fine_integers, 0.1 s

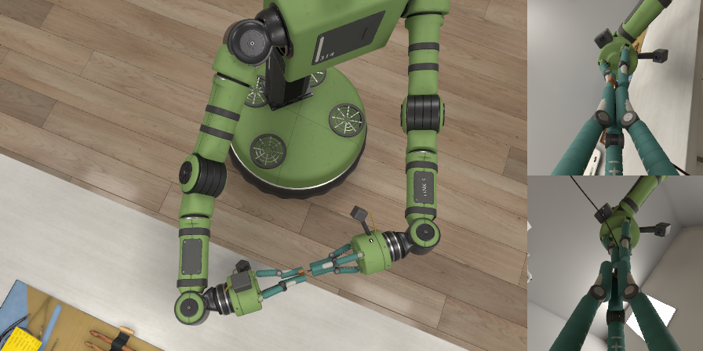R 557 -297 145, 11 99 3, -99 10 9, 7. L 556 -260 156, -11 -99 -3, -86 11 -51, 2. Camera 559 -385 1105, -23 10 -97, 38 92 1
55690,-29685,14529,-10645,12963,12111,740,55631,-26022,15633,8255,-16379,14942,232

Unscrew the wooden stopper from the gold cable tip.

56094,-29751,14983,-13398,8581,7315,484,55645,-25965,15562,8246,-16395,14929,0
